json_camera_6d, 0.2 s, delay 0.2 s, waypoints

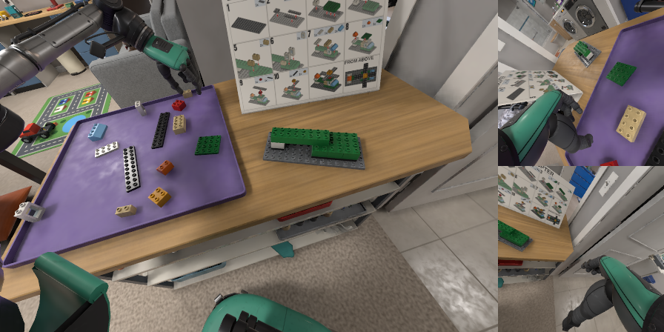R 375 -12 38, 13 60 79, 35 -77 53, 96, tips 15 -12 123, 21 106 124, 4 106 125, -13 107 122, -28 104 102. L -175 -220 527, 17 46 87, -96 -13 26, 29, tips 15 -16 125, 15 -77 126, 6 -44 74, -10 -40 66, -21 -39 60. Base. Camera 349, -13 -60 -79
{"right": {"position": [0.375, -0.012, 0.038], "rotation": [-0.927, -0.212, 0.308, 0.352, -0.773, 0.528], "gripper": 0.096, "thumb": [0.015, -0.012, 0.123], "index": [0.021, 0.106, 0.124], "middle": [0.004, 0.106, 0.125], "ring": [-0.013, 0.107, 0.122], "little": [-0.028, 0.104, 0.102]}, "left": {"position": [-0.175, -0.220, 0.527], "rotation": [-0.234, 0.878, -0.418, -0.957, -0.131, 0.261], "gripper": 0.029, "thumb": [0.015, -0.016, 0.125], "index": [0.015, -0.077, 0.126], "middle": [0.006, -0.044, 0.074], "ring": [-0.010, -0.040, 0.066], "little": [-0.021, -0.039, 0.060]}, "base": [0.000, 0.000, 0.000]}

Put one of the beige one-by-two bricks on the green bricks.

{"right": {"position": [0.375, -0.013, 0.038], "rotation": [-0.931, -0.203, 0.305, 0.343, -0.775, 0.531], "gripper": 0.096, "thumb": [0.015, -0.012, 0.123], "index": [0.021, 0.106, 0.124], "middle": [0.004, 0.106, 0.125], "ring": [-0.013, 0.107, 0.122], "little": [-0.028, 0.104, 0.102]}, "left": {"position": [-0.204, -0.265, 0.566], "rotation": [0.069, 0.900, -0.431, -0.991, 0.111, 0.072], "gripper": 0.028, "thumb": [0.015, -0.016, 0.125], "index": [0.015, -0.076, 0.126], "middle": [0.006, -0.044, 0.074], "ring": [-0.010, -0.040, 0.066], "little": [-0.021, -0.039, 0.060]}, "base": [0.000, 0.000, 0.001]}
